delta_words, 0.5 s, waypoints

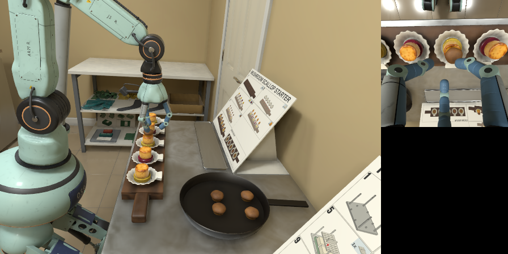R -105 349 757, 0 100 1, 45 -1 89, 42, tips 0 -29 147, 25 15 147, -25 14 146. Base. Camera 466, 3 42 91, 100 -7 0

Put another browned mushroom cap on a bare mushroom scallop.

R right 140 down 25 near 133 ccw 19 open 1t500500500i500500500m500500500 B500500500
